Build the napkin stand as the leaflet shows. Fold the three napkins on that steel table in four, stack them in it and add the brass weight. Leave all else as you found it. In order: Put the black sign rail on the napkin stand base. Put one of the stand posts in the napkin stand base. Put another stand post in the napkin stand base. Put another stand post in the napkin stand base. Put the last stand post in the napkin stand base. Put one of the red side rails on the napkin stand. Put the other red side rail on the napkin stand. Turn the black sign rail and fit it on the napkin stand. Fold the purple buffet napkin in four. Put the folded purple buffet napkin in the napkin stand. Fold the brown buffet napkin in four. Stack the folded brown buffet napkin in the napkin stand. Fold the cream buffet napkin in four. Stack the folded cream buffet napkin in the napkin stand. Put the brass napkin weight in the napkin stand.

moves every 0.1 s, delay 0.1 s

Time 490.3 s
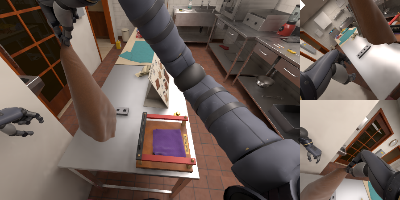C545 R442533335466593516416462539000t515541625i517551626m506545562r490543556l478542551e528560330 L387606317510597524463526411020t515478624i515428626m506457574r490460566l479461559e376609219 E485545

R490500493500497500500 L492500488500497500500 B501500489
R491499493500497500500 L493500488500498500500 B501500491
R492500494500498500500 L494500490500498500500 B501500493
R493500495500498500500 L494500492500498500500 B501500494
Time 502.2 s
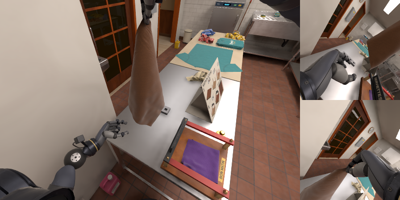C545 R496524349488590541475457587000t514541625i517551626m506545562r490543556l478542551e581524291 L469632332595521524524500403023t515480624i515427625m506457574r490460567l479461559e418630218 E514545

hold
hold
R500500500
hold
hold
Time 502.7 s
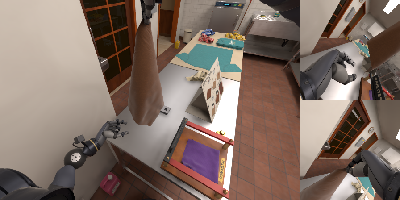C545 R496524349488590541475457587000t514541625i517551626m506545562r490543556l478542551e581524291 L469632332595521524524500403023t515480624i515427625m506457574r490460567l479461559e418630218 E514545

hold
hold
hold
hold
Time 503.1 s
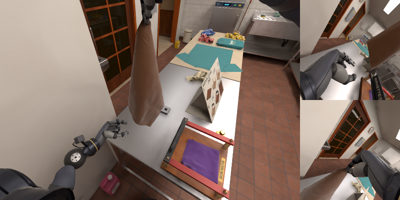C545 R496524349488590541475457587000t514541625i517551626m506545562r490543556l478542551e581524291 L469632332595521524524500403023t515480624i515427625m506457574r490460567l479461559e418630218 E514545

hold
hold
hold
hold
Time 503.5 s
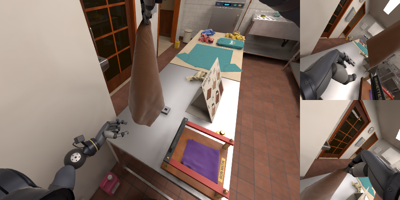C545 R496524349488590541475457587000t514541625i517551626m506545562r490543556l478542551e581524291 L469632332595521524524500403023t515480624i515427625m506457574r490460567l479461559e418630218 E514545

hold
hold
hold
L508501499500497500500e501499497
L516502499500494500500e507500493
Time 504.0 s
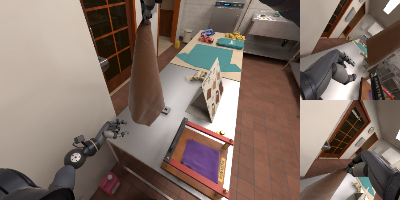C545 R496524349488590541475457587000t514541625i517551626m506545562r490543556l478542551e581524291 L469632332595521524525500403023t515480624i515427625m506457574r490460567l479461559e418630218 E514545

L524502498500490500500e524503489
L530502498500488501500e544504485
L532501500500488501500e552504487
L530502503500490500500e547502492
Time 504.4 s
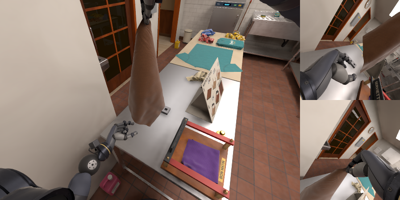C545 R496524349488590541475457587000t514541625i517551626m506545562r490543556l478542551e581524291 L480633332590521538539500408023t515480624i515427625m506457574r490460567l479461559e428631213 E514545

L526504505e532503500
L521505507500498500500e517505507
L519505509e510506511
L518504510e509506512
